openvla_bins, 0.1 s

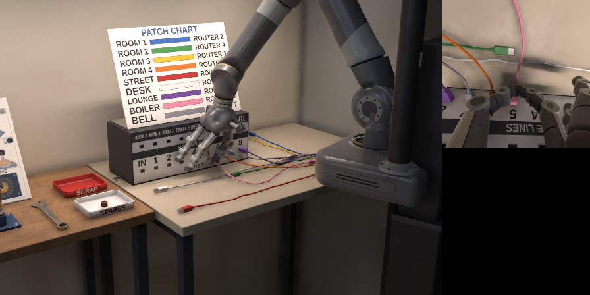R -24 31 1776, -16 90 41, -77 15 -63, 0, tips 0 -13 176, 30 113 166, 0 9 179, -30 112 167. Base. Camera 604, 0 -96 -29

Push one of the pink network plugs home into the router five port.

126 127 130 128 128 128 1 128 128 128 128 126 129 128 128 128 128 127 129 128 128 128
